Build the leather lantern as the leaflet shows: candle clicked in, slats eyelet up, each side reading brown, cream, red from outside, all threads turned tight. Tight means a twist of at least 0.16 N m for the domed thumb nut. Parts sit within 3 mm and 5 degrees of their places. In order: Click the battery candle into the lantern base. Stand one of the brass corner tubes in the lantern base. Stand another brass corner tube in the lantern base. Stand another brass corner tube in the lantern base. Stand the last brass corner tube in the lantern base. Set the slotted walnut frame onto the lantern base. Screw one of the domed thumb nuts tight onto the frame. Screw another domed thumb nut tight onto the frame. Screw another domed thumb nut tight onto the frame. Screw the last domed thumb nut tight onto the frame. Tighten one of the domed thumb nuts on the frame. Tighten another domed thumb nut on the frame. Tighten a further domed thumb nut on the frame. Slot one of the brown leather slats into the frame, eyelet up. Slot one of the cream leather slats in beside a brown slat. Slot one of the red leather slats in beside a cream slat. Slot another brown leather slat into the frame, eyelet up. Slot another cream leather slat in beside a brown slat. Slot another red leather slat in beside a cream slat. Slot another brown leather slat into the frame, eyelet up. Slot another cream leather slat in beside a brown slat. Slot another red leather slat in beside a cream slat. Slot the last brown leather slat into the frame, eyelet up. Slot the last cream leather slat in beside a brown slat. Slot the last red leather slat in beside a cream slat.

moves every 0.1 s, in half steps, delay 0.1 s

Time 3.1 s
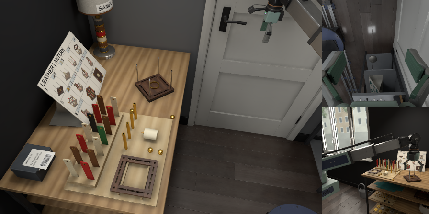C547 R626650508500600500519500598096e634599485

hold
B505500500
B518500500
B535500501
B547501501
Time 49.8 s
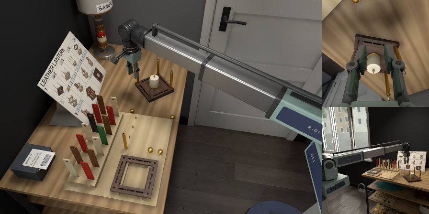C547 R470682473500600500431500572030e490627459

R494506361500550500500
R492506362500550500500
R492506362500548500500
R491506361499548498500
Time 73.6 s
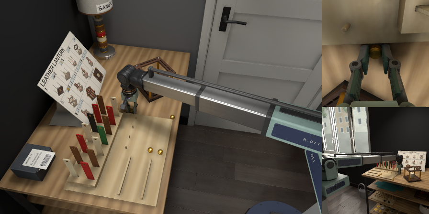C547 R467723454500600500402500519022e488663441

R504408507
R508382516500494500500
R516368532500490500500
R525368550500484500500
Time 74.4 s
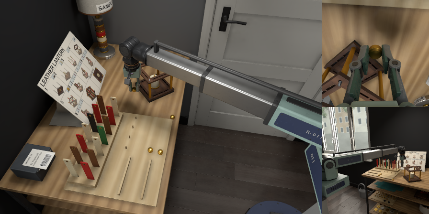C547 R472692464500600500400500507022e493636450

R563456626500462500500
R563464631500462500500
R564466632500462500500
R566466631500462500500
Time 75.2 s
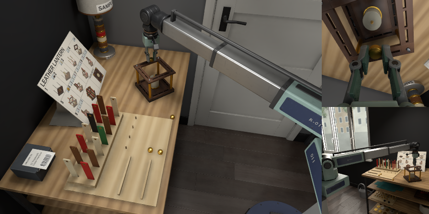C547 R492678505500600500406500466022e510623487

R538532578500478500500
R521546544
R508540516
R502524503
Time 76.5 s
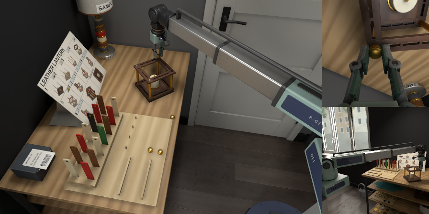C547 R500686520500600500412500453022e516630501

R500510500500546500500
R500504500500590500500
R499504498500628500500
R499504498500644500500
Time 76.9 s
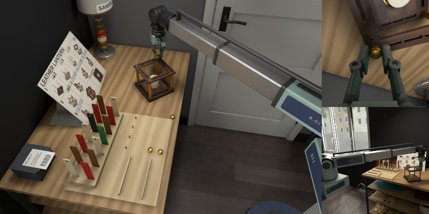C547 R500687520500600500402500479022e516631501

R499504498500650500500
R499504498500650500500
R499504498500652500500
R499504498500652500500
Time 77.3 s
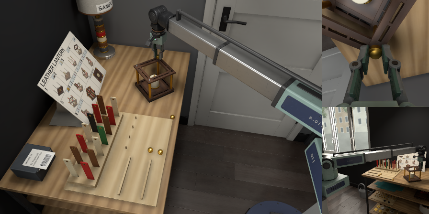C547 R500687520500600500417500556022e516631501

R499504498500652500500
R497504499500652500500
R497504499500652500500
R497504499500652500500
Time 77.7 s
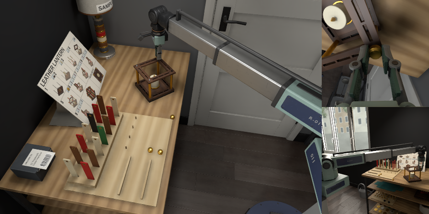C547 R500687520500600500497500600022e516631501

R497504499500652500500
R497504499501652502500
R497504499501652502500
R497502499500652500500
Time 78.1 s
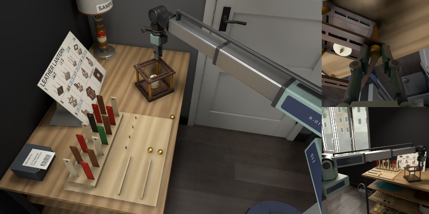C547 R500687520500600500564500576022e516631501

R497502499500652500500
R497502499500652500500
R497502499500652500500
R498502501500650500500
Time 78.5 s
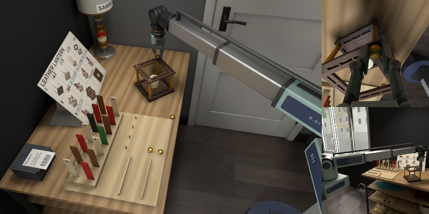C547 R500687520500600500600500504022e516631501

R498502501500650500500
R500502500500652500500
R499502498500652500500
R499502498500652500500
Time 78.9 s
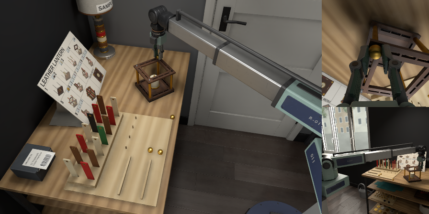C547 R500687520500600500570500428022e516631501

R499502498500650500500
R499502498500650500500
R500502500500650500500
R500502500500644500500
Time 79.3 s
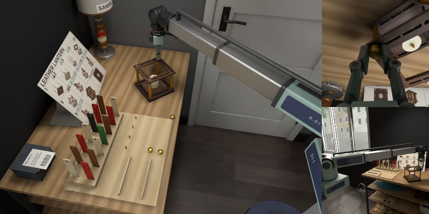C547 R500687520500600500494500400022e516631501

R500502500500606500500
hold
R499502498500524500500
hold
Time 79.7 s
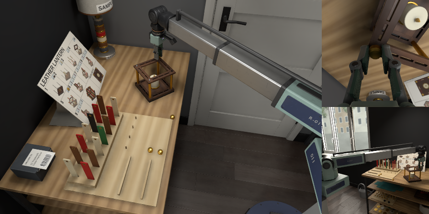C547 R500687520500600500442500418022e516631501

hold
hold
R499502498500500500510
R499500498500500500509
hold
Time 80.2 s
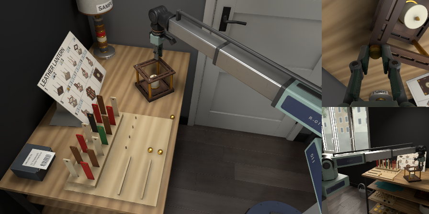C547 R500687520500600500441500419022e516631501

R500500500
hold
R501500502
hold
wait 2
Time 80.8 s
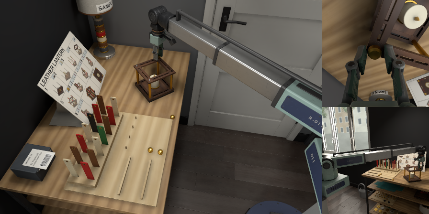C547 R500687520500600500441500419031e516631501

hold
R500500500500454500500
R500500500500406500500
R500500500500368500500
R500500500500354500500
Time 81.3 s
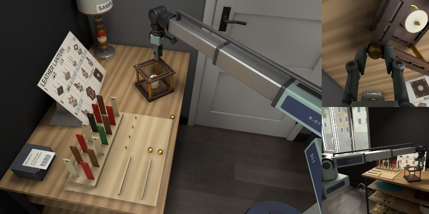C547 R500687520500600500457500410031e516631501

R500500500500352500500
R500500500500350500500
R500500500500350500500
R500500500500348500500
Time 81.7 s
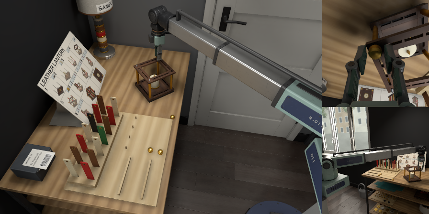C547 R500687520500600500545500411031e516631501

R500500500500348500500
R500500500500348500500
R500500500500350500500
R500500500500350500500
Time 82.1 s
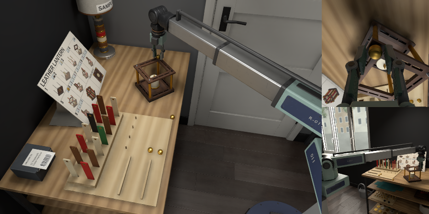C547 R500687520500600500593500464031e516631501

R500500500500350500500
R500500500500348500500
R500500500500348500500
R500500500500350500500
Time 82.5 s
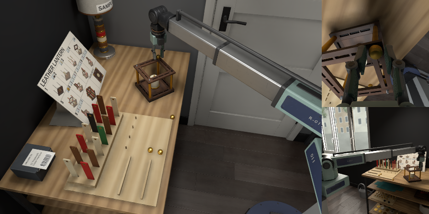C547 R500687520500600500589500545031e517631501

R500500500500350500500
R500500500500350500500
R500500500500348500500
R500500500500348500500
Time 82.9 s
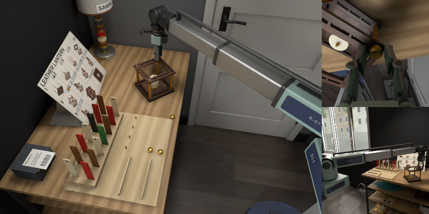C547 R500687520500600500527500596031e517631501

R500500500500348500500
R500500500500350500500
R500500500500350500500
R500500500500350500500
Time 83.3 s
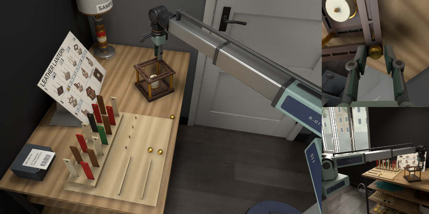C547 R500687520500600500438500579031e516631501

R500500500500348500500
R500500500500348500500
R500500500500348500500
R500500500500358500500
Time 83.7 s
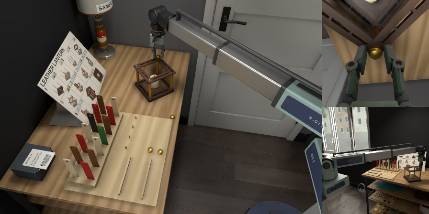C547 R500687520500600500400500507031e516631501

R500500500500396500500
hold
R500500500500476500500
R500500500500492500481
